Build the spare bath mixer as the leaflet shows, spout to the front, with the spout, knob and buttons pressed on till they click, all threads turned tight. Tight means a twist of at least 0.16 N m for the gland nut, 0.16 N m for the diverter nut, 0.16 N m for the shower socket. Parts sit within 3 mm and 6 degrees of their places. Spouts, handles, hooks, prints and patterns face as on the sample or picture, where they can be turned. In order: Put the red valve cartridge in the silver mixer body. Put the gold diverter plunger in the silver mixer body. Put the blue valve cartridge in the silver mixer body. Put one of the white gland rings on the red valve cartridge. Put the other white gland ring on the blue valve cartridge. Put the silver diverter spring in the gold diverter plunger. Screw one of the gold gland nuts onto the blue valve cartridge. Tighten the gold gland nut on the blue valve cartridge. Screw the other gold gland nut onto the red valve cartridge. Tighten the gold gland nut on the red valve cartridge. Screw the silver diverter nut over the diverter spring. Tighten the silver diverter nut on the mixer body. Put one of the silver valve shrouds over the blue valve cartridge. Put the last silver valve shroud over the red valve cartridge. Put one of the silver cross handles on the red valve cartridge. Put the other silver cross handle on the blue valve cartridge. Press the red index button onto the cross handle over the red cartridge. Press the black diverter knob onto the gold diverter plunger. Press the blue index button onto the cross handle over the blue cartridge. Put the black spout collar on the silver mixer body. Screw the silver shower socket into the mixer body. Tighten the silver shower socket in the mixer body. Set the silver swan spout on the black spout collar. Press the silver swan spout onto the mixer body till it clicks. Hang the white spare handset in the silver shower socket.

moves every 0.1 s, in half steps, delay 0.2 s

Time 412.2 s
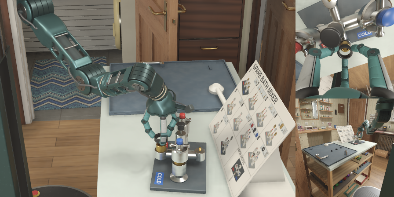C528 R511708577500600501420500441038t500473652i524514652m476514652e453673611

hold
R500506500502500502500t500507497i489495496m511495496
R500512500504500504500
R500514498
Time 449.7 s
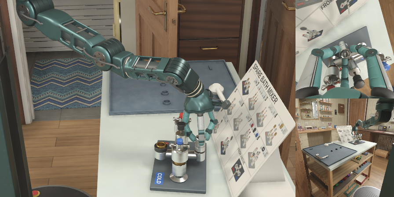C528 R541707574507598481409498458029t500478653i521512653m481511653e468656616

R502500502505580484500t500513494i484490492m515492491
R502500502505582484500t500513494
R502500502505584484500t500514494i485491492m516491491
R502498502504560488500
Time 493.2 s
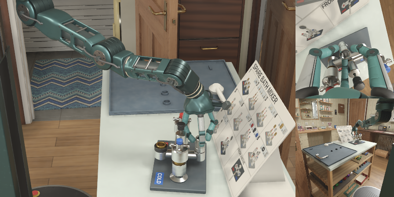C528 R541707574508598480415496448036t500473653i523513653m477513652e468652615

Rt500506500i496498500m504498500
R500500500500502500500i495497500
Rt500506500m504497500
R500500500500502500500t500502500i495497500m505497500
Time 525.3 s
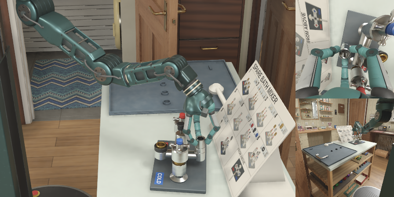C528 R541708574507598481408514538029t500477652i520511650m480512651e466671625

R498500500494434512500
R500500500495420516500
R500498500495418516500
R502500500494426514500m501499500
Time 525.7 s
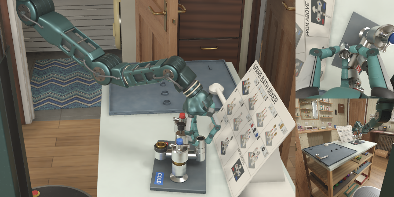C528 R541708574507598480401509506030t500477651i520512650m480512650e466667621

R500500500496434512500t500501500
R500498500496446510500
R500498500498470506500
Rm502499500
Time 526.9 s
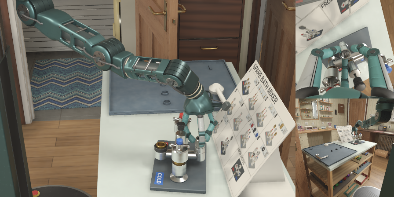C528 R541708574508598481414497449033t500478652i524514652m477513652e468653615

R500500500506574486500t500529483i466480474m535480474
R500498500505580484500t500525486i472484481m528484480
R498498500505582484500t500520490i477487486m522487486
R498498500505584482500t500523487i474485483m525485483
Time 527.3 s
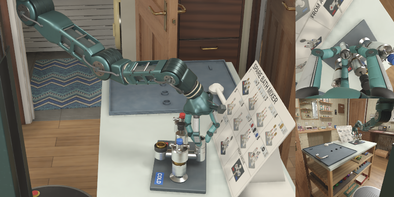C528 R541708574507598481401505491024t500481651i518511650m482510650e466667621

R500498500504562486500t500526485i471483480m528483480
Rt500528483i469481477m530482478
Rt500527483i468481477m530482479
Ri469481477
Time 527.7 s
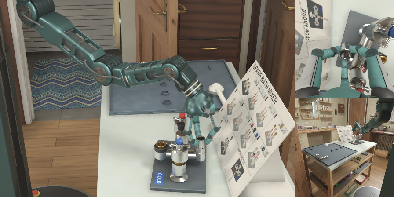C528 R542708574508598481408514536024t500481651i519511650m483510650e466671625

Rt500525485i471483480m528484481
R498500500500504500500t500512495i486491493m514492493
R500502498500506500500t500499500i500500501m501500500
Rt500499500i501500500m499500500
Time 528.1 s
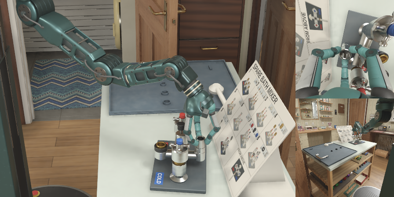C528 R542708574507598481409514538024t500481651i518511650m482510650e466671625

R502504498t500498500i502501500
R502504498500500500500t500499499i502501499m500500499
Rt500498500m500500499
R500484498i501501500
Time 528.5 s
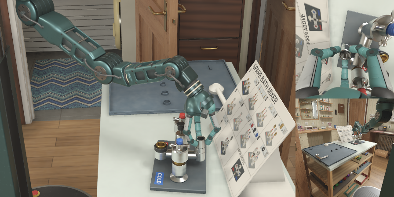C528 R542709573507598481409514540029t500478651i521512650m480512650e467670625

R500462500t500499500
R502448508500488500500i499499500
R505448520500472502500
R508456548500458502500t500497501i500500501m500500501
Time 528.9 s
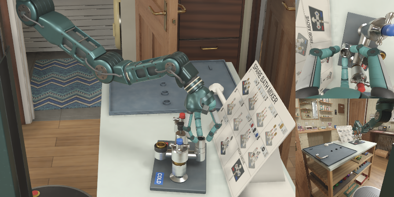C528 R542703573507598481409515539031t500477651i521512650m479512650e467669624

R511466580498450504500t500496501i502501502m498501502
R509480604498448504500i503502502m497502502
R504490614500450504500t500498501
R496498614500452504500m498501501
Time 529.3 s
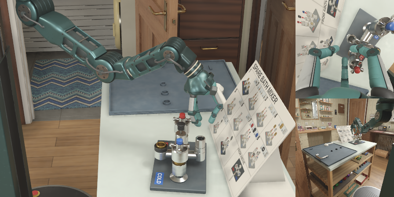C528 R544695586511598482401513508034t500474652i522513652m478513651e468669626

R490504612500454502500t500499500i501501500
R483508611500456502500
R477510611498458504500
R476512613498458504500
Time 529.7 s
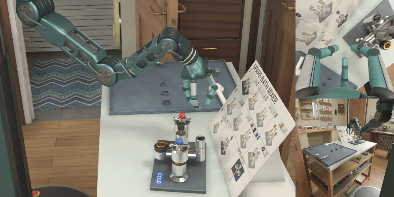C528 R542695613516598486405511469038t500472652i524514652m476514652e467679637

R473514611500458502500
R471516609500458502500
R471516609500458504500
R471514609500460504500
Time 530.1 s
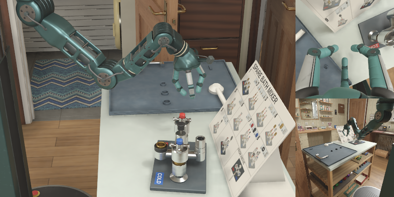C528 R536697637519598490420509441039t500472652i524514652m476514652e464687646

R471514609500460504500
R471514607498460502500
R471514607498460502500
R469514607500460502500
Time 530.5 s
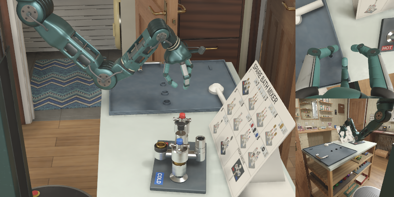C528 R530700661519598494441507420039t500472652i524514652m476514652e462691656

R471514607500460502500
R471514607500458502500
R469514609498458504500
R469514609498460504500
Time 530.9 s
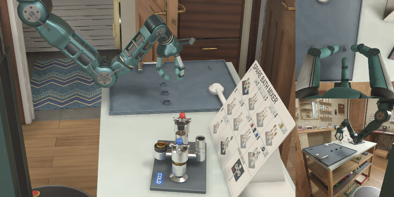C528 R524703684519598499468505405039t500472652i524514652m476514652e460694666

R469514607500460502500
R469514607500460502500
R469514607500458502500
R469514607500458502500
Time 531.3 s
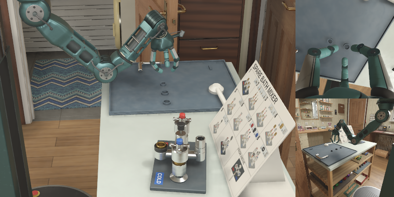C528 R518706705517598502494503400039t500472652i524514652m476514652e458694674

R469514605500458502500
R469514607500458502500
R469514607500456502500
R469514607498456500500
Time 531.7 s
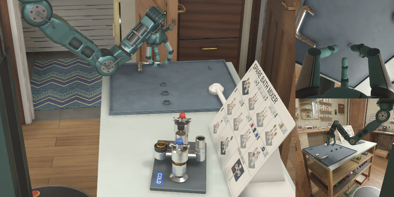C528 R510710731514599507529502404039t500472652i524514652m476514652e457691688

R469514605498454500500
R467514605500450502500
R469516605500446502500
R475516591500446502500
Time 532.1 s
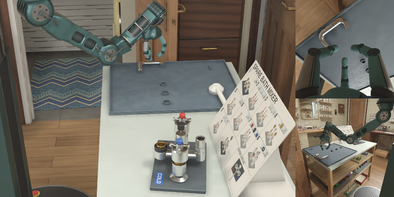C528 R503713754510599509560501420039t500472652i524514652m476514652e458684701

R482516567498446502500
R489520536500460502500
R494522512500476502500
R500520500
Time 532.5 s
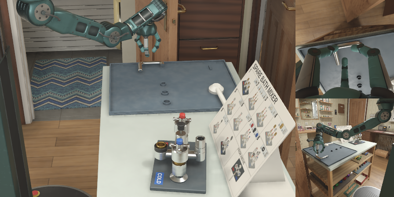C528 R499717769505599511585502448039t500472652i524514652m476514652e460671712

R502510500
hold
R500502498500500500500
hold
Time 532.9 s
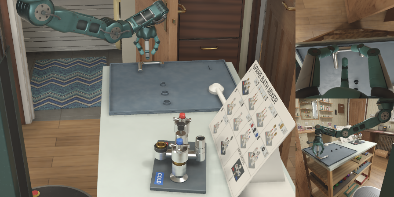C528 R499719769504599511587502451039t500472652i524514652m476514652e461669713

hold
R500500498500514502500
R500500498498530502500
R502500496496546504500
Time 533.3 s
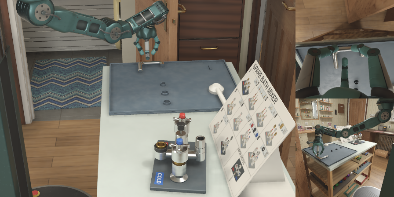C528 R498720769504599511585503448039t500472652i524514652m476514652e461671712

R504500496494558506500
R504500494494568506500
R504500494494570506500
R504502494494568506500
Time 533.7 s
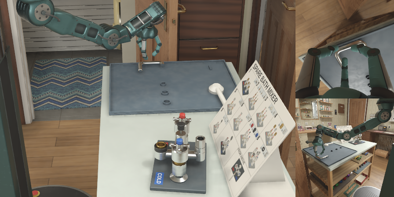C528 R499720768503600506557503418039t500472652i524514652m476514652e457677710

R504500496494562504500
R502500496496548504500
R500500498498534504500
R500500498498518502500
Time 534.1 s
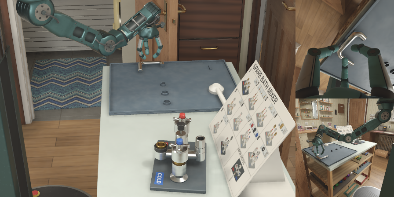C528 R500720767501600501516501401039t500472652i524514652m476514652e454682708

R500500498498508500500
hold
hold
R502514500t500502500i499499500m501499500
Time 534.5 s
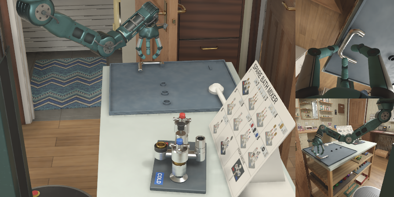C528 R500720766500600500507500400039t500472652i524514652m476514652e454683708

R502530500t500504499i494497498m506497498
R502538500t500501500i499499500m501500500
R502536500t500505499i493496498m507496498
R500526500t500499501i502501501m498501501
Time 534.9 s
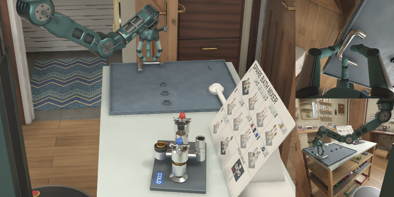C528 R500724766500600500507500400033t500474652i521512651m479512651e453683708

R500518500
R500510502
R500506500
Rt500499500
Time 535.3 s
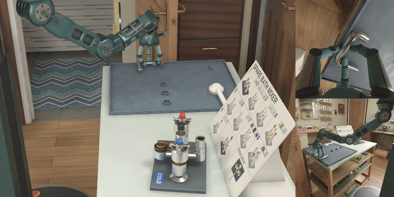C528 R500729767500600500507500400034t500474652i522513652m478513652e452684707

R500504498500500500500
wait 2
Ri498499500m501499500
Ri496498500m503498500
hold
Ri496498500m504498500
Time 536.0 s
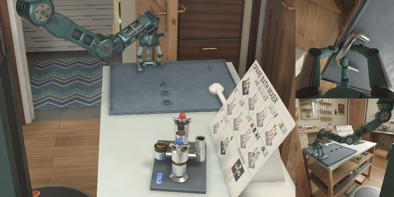C528 R500729767500600500507500400035t500472653i522513652m478513652e452685707

Ri496498500m499500500
Ri495497500
Rt500501500i495497500
Ri494497499
Ri493496499
hold
Ri493496498
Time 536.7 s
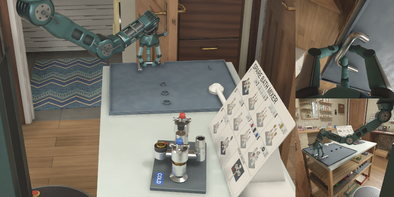C528 R501729766500600500507500400031t500471653i516509654m479512652e452685707

Ri492496498
hold
Ri492495498
Ri492495498
Ri491495498
hold
Ri490494497
Rt500503499i493496496m501499500
Rt500508497i487492492m507496497
R494504504
R494492504
R494480502i487492493
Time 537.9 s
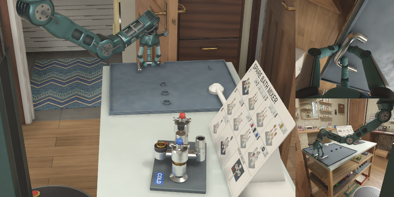C528 R501729766501600500507500400026t500472653i513508655m483510651e452685707

R496470504t500506498i488493494m503499499
R500464502t500508498m503498499
R502472500t500509497i490494495m504498499
R502484500t500511496i490494494m504498498
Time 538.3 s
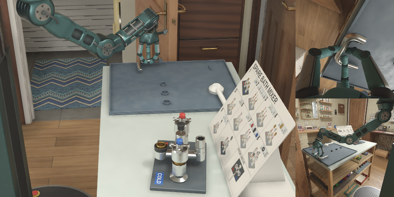C528 R500725767500600500507500400018t500473652i508505652m486508649e453684708

Ri489493493m504498498
Rt500512495i488492493m503498498
Rt500513495i487492492m503498498
Ri487491491m503498498
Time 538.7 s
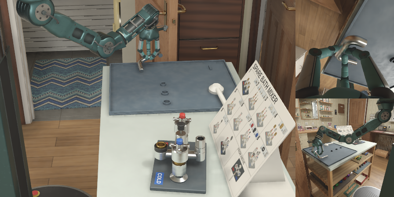C528 R500722767500600500507500400014t500474652i508504652m490506648e453683708

R502498496t500515494i486491490m503498498
R511500484496496494500i486490490m504497498
R523502469490492488500t500517493i485489490m504497498
R537502453483488481500t500518492i484489489m505496497
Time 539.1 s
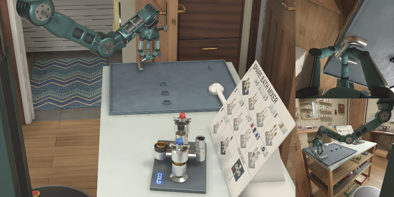C528 R501722766500600500507500400012t500474652i507504652m492505646e453683708

R546500439477486475500t500519492i484488488m505495497
R552502428475484473500t500520491i483488487m505495496
R556502424473482473500i483487486m506494495
R556502422473480473500t500522490i482486486m506494495
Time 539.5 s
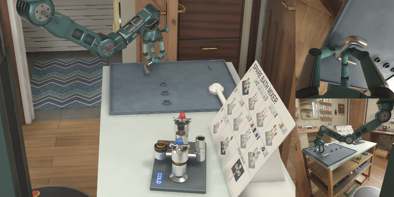C528 R508723757514598489514487402011t500474652i506504652m493504646e454684706

R554500420471480475500t500523489i482486485m507493494
R553498418469482475500i481485485m508492494
R553498418469480475500t500524488i481485484m508491494
R551498414467480477500t500525488i480484483m509491493
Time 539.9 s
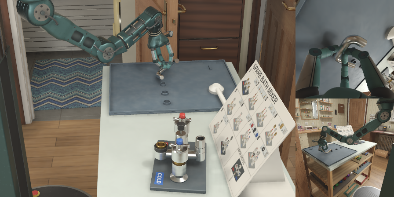C528 R521723740535590474523465409011t500473652i506503652m493504646e454687702

R549498410463480479500t500526487i479484482m509490492
R545496407461478483500t500527486i479483481m510489491
R543494405462478485500i478482480m511488490
R539494401458478487500i478482480m511488490
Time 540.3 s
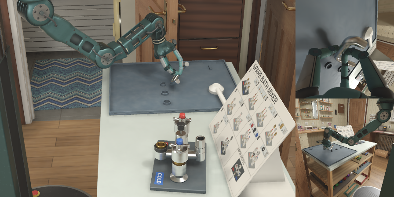C528 R534722718556572459528437428010t500474652i505503652m493504646e453691695

R535494399456478489500t500528485i477482479m512487489
R531490397452476494500i478482480m512487489
R529488395450476498500i478482480m511487489
R525482393450478502500i478482480m511487489
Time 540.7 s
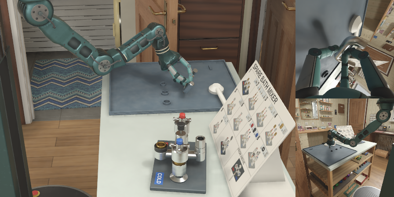C528 R543720696569552450531416456010t500474652i505503651m494504646e451696688

R521478393448480506500i479482480m511487489
R517474393446480512500i479482481m511487489
R513470396444480516500i479482481m511487489
R511464398445482520500i480482481m511487489
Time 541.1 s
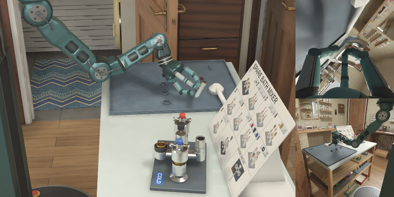C528 R548716673577534446538408496010t500474652i505503651m494504646e451699681

R507460398445484524500i480481482m510486490
R503456398445486528500i480481482m510486490
R497452398443488534500i481481482m510486490
R491446404445492540500i481481483m510486490
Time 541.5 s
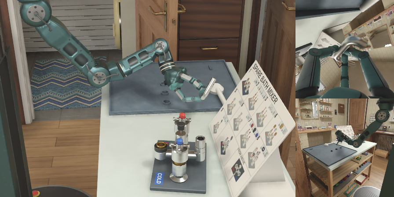C528 R550708650580524445550422538010t500474652i505503651m494504646e451700674

R487442408445496544500i481481483m510486490
R481442415447500548500i481481483m510486490
R476444425452504550500i482481483m509486490
R470446433458506549500i482481483m509486490
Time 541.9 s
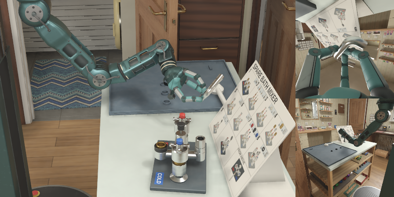C528 R549698632577524441563455564010t500474652i505503651m494504646e453699670

R466448441464510549500i482481483m509486490
R462454445468512549500i483481484m509485490
R456462447470514549500t500529484i483481484m509485490
R450470446471514547500i483481484m509485490
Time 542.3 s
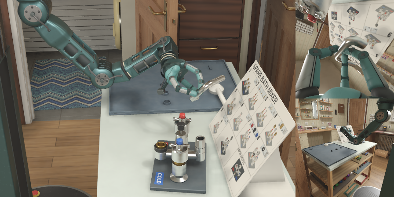C528 R541685615562532428574508567010t500474652i505503651m494504646e458695666

R446476444473514547500i483481484m509485490
R444484444475516547500i484481484m508485490
R440490444477516547500i484481484m508485490
R438498444479516547500i484481485m508485490
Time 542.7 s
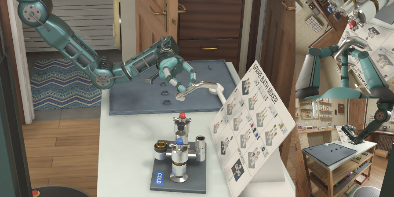C528 R530679602542535416570547554010t500474652i505503652m494504646e458695662

R436504446479516547500i485481485m508485490
R434510450482516549500i485481485m508485490
R437518454482516549500i485481485m508484490
R441526458482516551500i486481486m507484491
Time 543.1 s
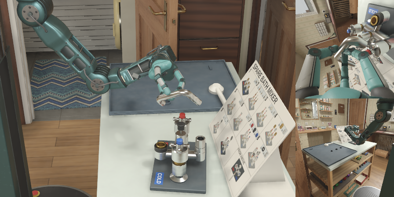C528 R516679590519532407553576537010t500474652i505503652m494504646e452699657

R447532464484514553500i486481486m507484491
R461536473486514550500i486481486m507484491
R475538483487512544500i486481487m507484491
R492536492491508530500i487481487m507484491
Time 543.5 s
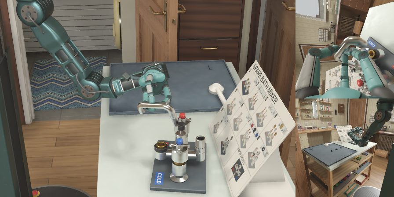C528 R503685581498523403522595522010t500474652i506503652m494504646e445704655

R498530498495504516500i487481487m507484491
R500518500496502506500i487481487m506484491
R500510500i487481487m506483491
R500502500500500500500i488481487m506483491
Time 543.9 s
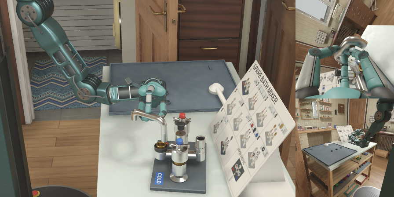C528 R501692580488516402504599515010t500474652i506503652m494504646e444704654

Ri488480487m506483491
Ri488480487m506483491
Ri488480487m506483491
Rt500529483i488480487m506483491
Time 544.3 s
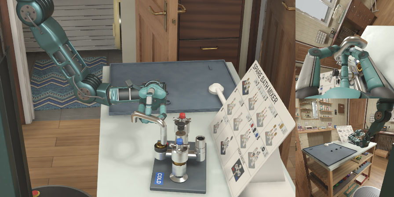C528 R501692580488515402504599515010t500474652i506503652m493504646e444704654

R496500500498494500500i488480487m506483491
R492502502496484500500i488480487m506483491
R486504502492474500500i488480487m506483491
R482504503490468500500i488480487m506483491
R482504503490466500500i488480487m506483491
